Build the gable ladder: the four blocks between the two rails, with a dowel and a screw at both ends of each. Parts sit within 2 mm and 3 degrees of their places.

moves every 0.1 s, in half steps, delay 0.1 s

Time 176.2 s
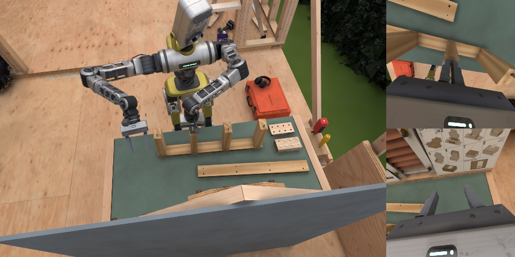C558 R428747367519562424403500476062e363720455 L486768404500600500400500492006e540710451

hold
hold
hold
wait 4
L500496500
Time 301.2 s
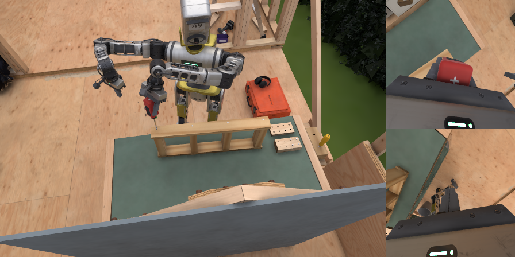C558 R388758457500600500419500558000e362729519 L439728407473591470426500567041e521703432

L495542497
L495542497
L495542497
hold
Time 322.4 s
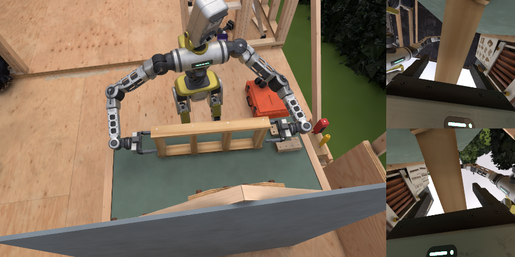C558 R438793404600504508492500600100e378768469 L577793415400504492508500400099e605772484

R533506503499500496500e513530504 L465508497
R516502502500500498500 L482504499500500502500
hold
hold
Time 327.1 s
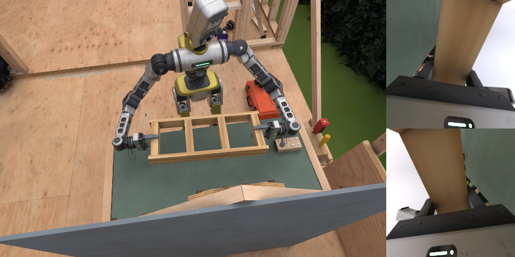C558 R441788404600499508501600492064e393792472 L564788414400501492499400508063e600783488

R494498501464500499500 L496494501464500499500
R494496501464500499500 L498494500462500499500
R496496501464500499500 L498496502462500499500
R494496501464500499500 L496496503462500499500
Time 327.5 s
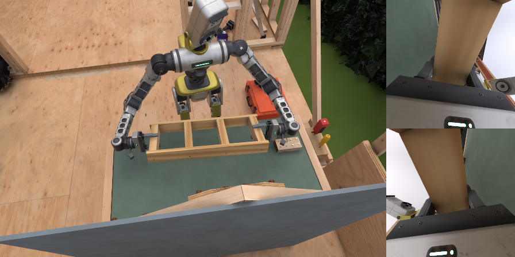C558 R440788404600499508504594465064e395794471 L563788414400501492497406535063e599784488

R494498501464500499500e502500498 L496496503464500499500
R494498501464500499500 L496494501464500499500
R494496501464500499500 L498494500462500499500
R494496501464500499500 L496496501462500499500
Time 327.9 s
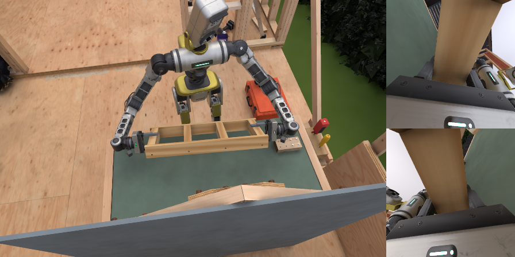C558 R439788404600499508505580441064e397794470 L562788413400501492495419559063e598785488

R494498501464500499500 L496494503464500499500
R494498501464500499500e496498501 L496494503464500499500e500502502
R496496501464502499500e486492504 L498494500462500499500
R496496501464502499500 L498494500462500499500
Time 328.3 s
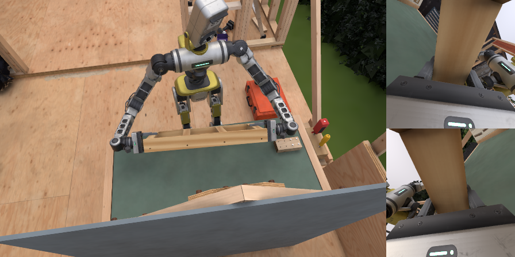C558 R438788404600499508507561421064e398795470 L561788413400501492493439579063e597787488

R494498501464502499500 L496494501464500499500
R494498501464502499500 L496496503464500499500
R494496501464502499500e494496501 L496496503464500499500
R496496499464502499500e484488502 L496496503464500499500
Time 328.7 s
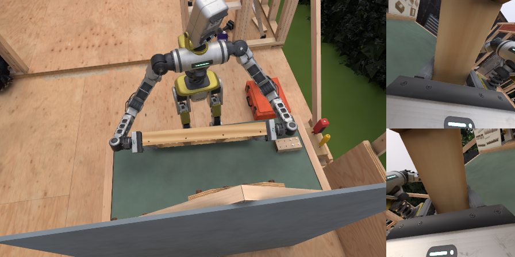C558 R438788404600500508508537407064e398795470 L560788413400501492492463593063e596787488

R494498499465502499500 L496496501465500499500
R494498501467502499500 L496496501467500499500
R496498501471502498500 L498498502472500500500
R498500500478502499500e494496501 L498500502476500499500
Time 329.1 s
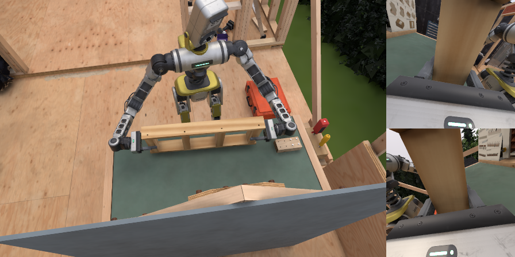C558 R437788404600500508508510401064e398795469 L559788413400500492492490599063e594789487

R498504500484502498500 L498502502482500501500
R496508501488502500500 L498506502488500500500
R498512500 L500512502
R500516500 L500516502
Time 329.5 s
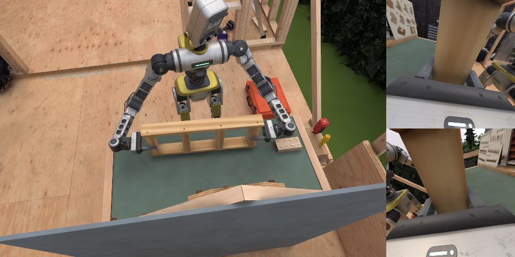C558 R436790404600500509509500400064e397794469 L559790413400500491491500600063e593789487

R500518500e497500505 L502516502
R498518500e491496505 L500516502
R498514502e489494506 L500514502
R498512500e490494503 L500510502
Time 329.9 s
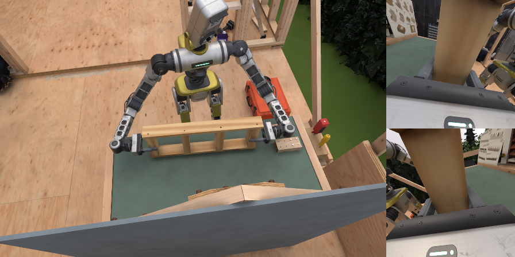C558 R436794404600500509509500400064e397794470 L559794413400500491491500600063e593790487

Re494496503 L500504502
R498502500500502500536 L500502502498500502536
hold
L500502502
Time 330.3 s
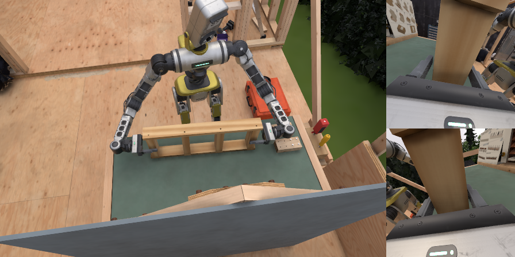C558 R436795404600499508508500400085e396794470 L559795413400499491491501600096e592790487

hold
hold
hold
hold
R498488500499500504500 L502490500501500496500
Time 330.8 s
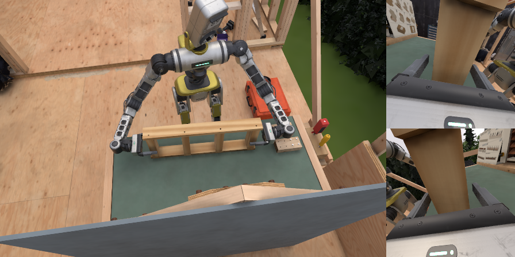C558 R436795404600500508508500400100e396794470 L559795413400499492492500600099e592790487

R496472499499500506500 L506474501501500494500
R488446500500500512500 L512448502500500488500
R482424499498500516500 L516428502502500484500
R478410499497500525500 L520414501503500475500e540456496
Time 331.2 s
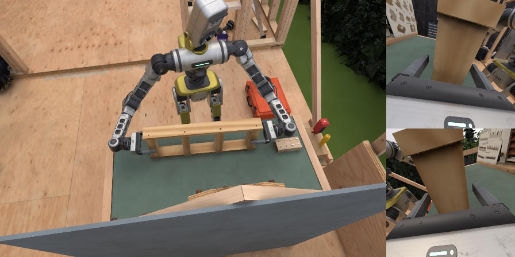C558 R435790404600505508508500400100e393791470 L560790413400504492492500600099e594789487

R478408499498500531500 L523412503502500469500e545444492
R480420499497500537500 L521420503503500465500
R482436499497500539500 L518434501503500465500
R484442498497500539500e465426483 L516444500503500463500
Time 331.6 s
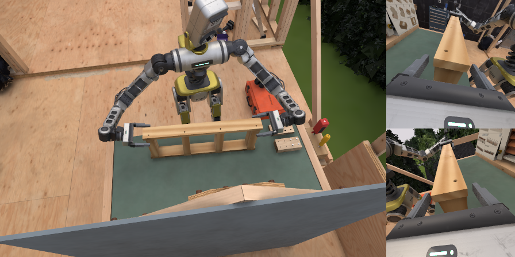C558 R430771403596526507508500400100e385780467 L565772414404525492492500600099e603778486

R484444498497500537500e462412487 L518446501503500463500
R484444498497500537500e466406489 L518446501503500463500
R481448495497502535500e480420485 L518450501503500465500e520428485
R484460486498510529500 L525462503506496469500e524430501
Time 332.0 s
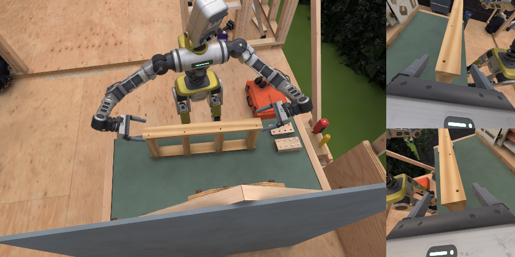C558 R427759403585552507508500400100e377762464 L568760414414551493491500600099e607766481

R488472475501520518500 L537480505507488477500e527448516
R495484466501530510500 L551502507508478485500e527474531
R498492460501536504500 L562520509509470491470
R498496458500538502500 L568530513509466493500
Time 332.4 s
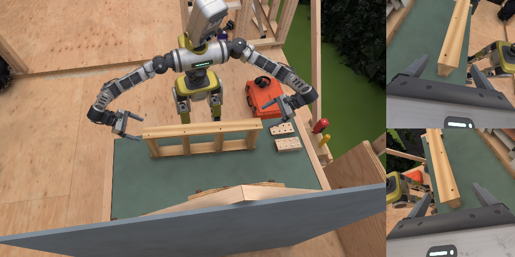C558 R424753398576565496494501400100e376754462 L576756415425566489483497598099e612755484

R498496456500540502500 L572534512509466493500
R498496456500540502500 L574532512509466493500
R496496458500540502500 L574532512509464493500
R494496458500538500500 L572532512509464493500
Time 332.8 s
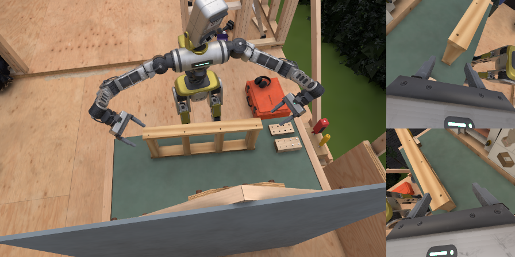C558 R424752389571566475466501406100e375752464 L591762417434571475459493591069e617756495

R494494458500538500500 L572532512509464493500
R496496458502540502500 L574532512509464493500
R497494462500540502500 L577534513509464493500
R498494468500538502500 L575534516511464492500
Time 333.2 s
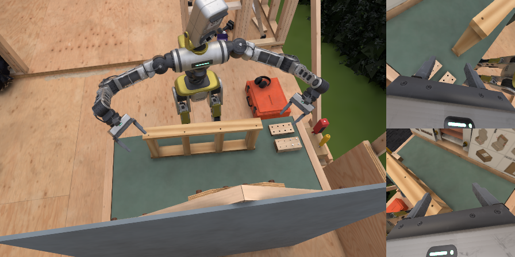C558 R423751380560567457441502420100e374750465 L607769420446576464436490576069e620755504

R498494474500538502500 L575532516511464492500
R501494482502538502500 L575532514509464493500
R505492489502540502500 L575532514509464493500e506488527
R506490497500540502500 L575532516509464493500e506486525
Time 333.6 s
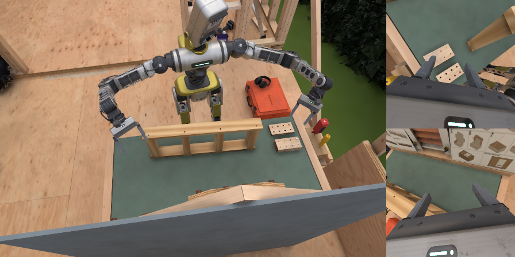C558 R423750375545568442420501439100e374749464 L623776423460581457417489555069e622754511

R506490503500538502500 L577532515511464492500
R509492509502536502500 L575534518511466492500
R512492510502532500500 L575532516509466491500
R508494511500524500500 L575532518509464491500
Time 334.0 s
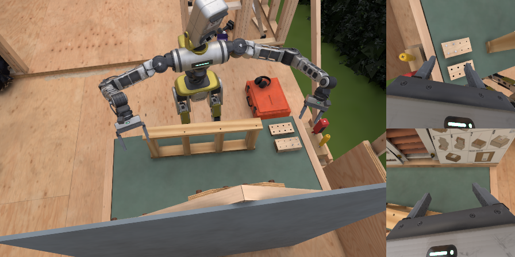C558 R424748375526569433407500464100e375749462 L639783426476586455405490531069e623752515

R503496510500514500500 L575532518509464493500
R503498504500506500500 L575532518511464492500
L575532516511464492500
L569528517509466493500
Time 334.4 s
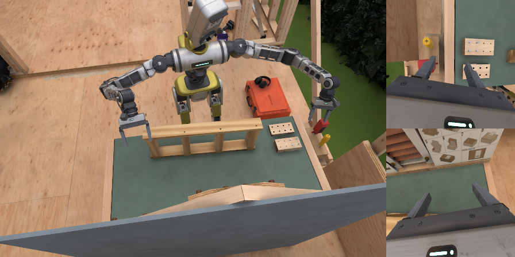C558 R425747377517569430403500476100e376749460 L655790430493590458400494505069e623752515

L561524516507470493500
L544518512505478495500
L527512506504488497500
L512506502502494498500
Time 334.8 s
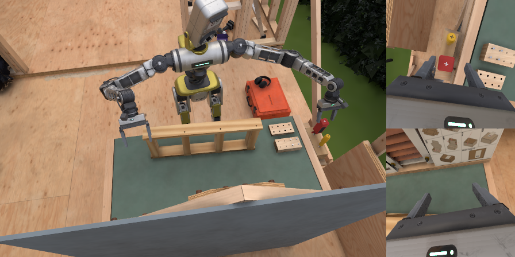C558 R425747377517569430403500476100e376749460 L668795433505593463401499483069e622753511

hold
hold
hold
L499512496
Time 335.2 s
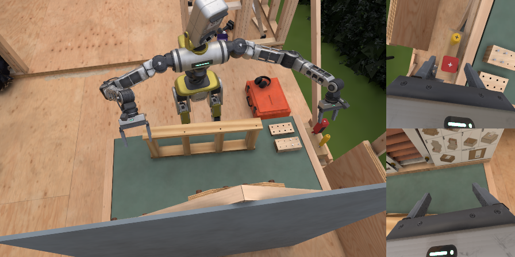C558 R425747377517569430403500476100e376750460 L669796434507593463402500480069e622753511

L501526494
L501548494
L499564496
L500572498
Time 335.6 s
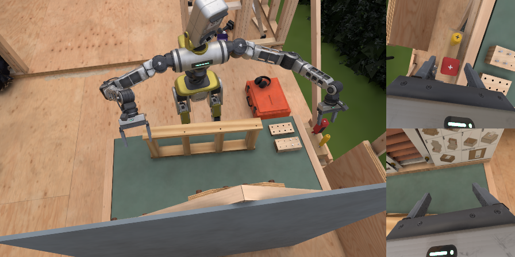C558 R425747377517569430403500476100e376750460 L670803433507593464402500481069e621757510

L500570500
L500556500
L500536500
L500516500
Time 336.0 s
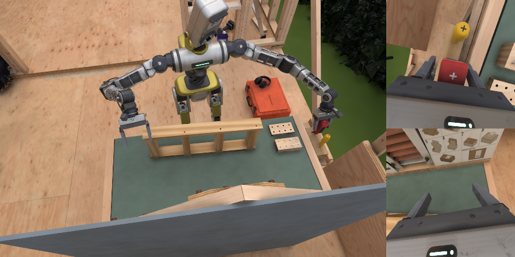C558 R425747377517569430403500476100e376750460 L669816433507593464402500481069e620760508

hold
hold
hold
L500500500500500500460
L500500500500500500460
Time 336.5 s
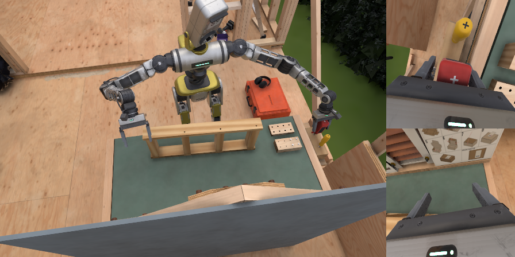C558 R425747377517569430403500476100e376750460 L669818432507593463402500481069e620761508

L500500500500500500460
L500500500500500500479
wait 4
L500488500
L500472500
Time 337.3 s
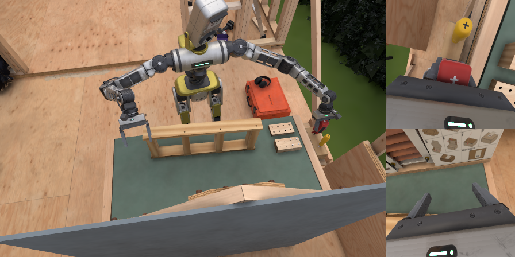C558 R425747377517569430403500476100e376750460 L669818432507593463402500481041e620761508

L500446500
L500430500
L500420502e509468507
L498420502e509468505
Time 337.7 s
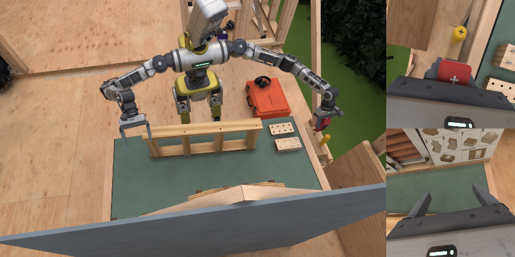C558 R425747377517569430403500476100e376750460 L669809432507593463402500480041e621758509

L489426506e508474513
L473436510500502500500e508478527
L450438521
L429438528500504500500
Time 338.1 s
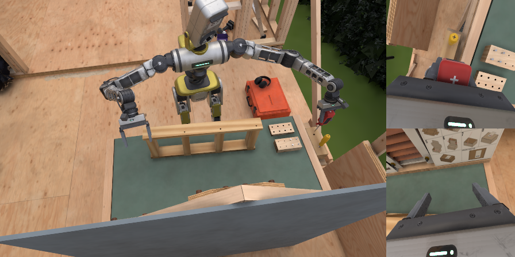C558 R425747377517569430403500476100e376749460 L667793434507593463402500481041e623752513

L416438520
L409442503500504502500
L409454472500504502500
L414464445500504502500
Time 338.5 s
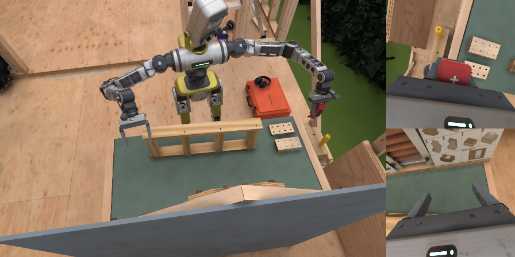C558 R425747377517569430403500476100e376750460 L650781437507593463401501483041e624747524

L419472427498504502500
L424474422498504500500
L431478427
L439482436500502500500
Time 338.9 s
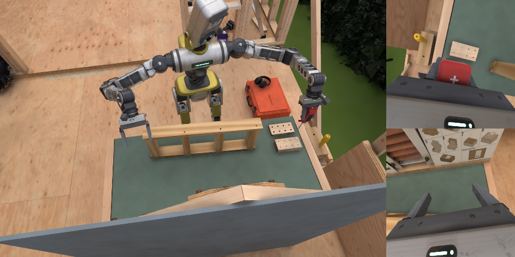C558 R425747377517569430403500476100e376750460 L633775424505593463401500486041e622751511

L455486454500502500500
L474490471
L488494488
hold
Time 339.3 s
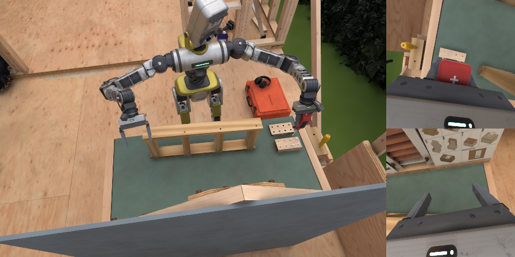C558 R425747377517569430403500476100e376750460 L623772413505593463401500487041e619752499

hold
hold
L500506500498502500500
L500512498
L498518498496500501500
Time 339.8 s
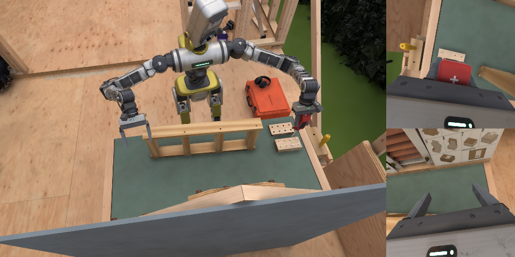C558 R425747377517569430403500476100e376750460 L623772413505593462401500487041e619752499

L498520498
L500518500498500498500
L500516500
L500514500e503496508
